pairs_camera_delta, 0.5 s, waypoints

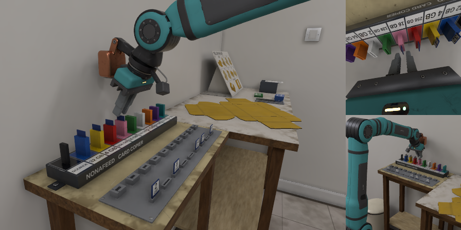R -138 -14 571, -48 75 46, -44 24 -86, 16. Camera 258, 4 -96 -29

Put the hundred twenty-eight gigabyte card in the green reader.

position x=+81 y=-21 z=-3 rotation rx=-1.6 ry=+31.7 rz=+9.6
